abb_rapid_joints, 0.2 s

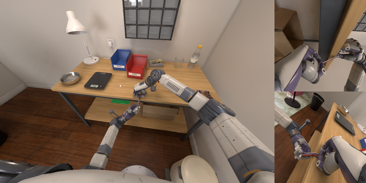R joints 66 13 -69 69 88 -67 -40, 569 64 736, -4 1 -100, 3 100 1, 0, tips 17 41 105, 20 50 106, 6 45 63, -10 43 56, -22 42 51. L joints 2 -1 0 73 -60 58 -171, 521 52 687, 8 -80 60, -94 14 32, 0, tips 22 -40 107, 19 -53 109, 6 -45 63, -10 -43 56, -22 -42 51. Torso joints 534. Head 8 46. Camera 124 12 1248, 70 10 -71, 15 -99 0
T_ROB_R: MoveAbsJ [66.2,12.6,-69.0,69.4,88.5,-67.3,-40.3], vmax, fine, tool0;
T_ROB_R: g_MoveTo 0.0;
T_ROB_R: Set_thumb [17.1,40.9,104.8];
T_ROB_R: Set_index [19.7,50.3,106.2];
T_ROB_R: Set_middle [6.4,45.4,63.0];
T_ROB_R: Set_ring [-10.1,43.0,56.3];
T_ROB_R: Set_little [-22.1,42.1,51.4];
T_ROB_L: MoveAbsJ [2.0,-1.5,0.1,72.6,-59.9,57.6,-171.1], vmax, fine, tool0;
T_ROB_L: g_MoveTo 0.0;
T_ROB_L: Set_thumb [22.1,-39.7,107.5];
T_ROB_L: Set_index [19.3,-52.7,109.2];
T_ROB_L: Set_middle [6.2,-44.8,62.7];
T_ROB_L: Set_ring [-10.4,-42.6,55.8];
T_ROB_L: Set_little [-22.0,-41.6,50.6];
Set_torso [533.7];
Set_head [8.4,45.6];

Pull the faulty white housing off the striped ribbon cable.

T_ROB_R: MoveAbsJ [65.7,11.9,-69.1,67.1,88.8,-67.3,-42.0], vmax, fine, tool0;
T_ROB_R: g_MoveTo 0.1;
T_ROB_R: Set_thumb [21.1,62.5,89.8];
T_ROB_R: Set_index [24.1,30.7,91.3];
T_ROB_R: Set_middle [6.4,44.6,63.6];
T_ROB_R: Set_ring [-10.2,43.1,56.4];
T_ROB_R: Set_little [-21.8,42.1,51.4];
T_ROB_L: MoveAbsJ [1.2,-2.3,1.2,69.2,-60.5,59.3,-172.2], vmax, fine, tool0;
T_ROB_L: g_MoveTo 0.5;
T_ROB_L: Set_thumb [21.8,-61.3,89.0];
T_ROB_L: Set_index [24.4,-31.9,90.5];
T_ROB_L: Set_ring [-10.2,-42.3,55.8];
T_ROB_L: Set_little [-21.6,-41.5,50.5];
Set_torso [531.3];
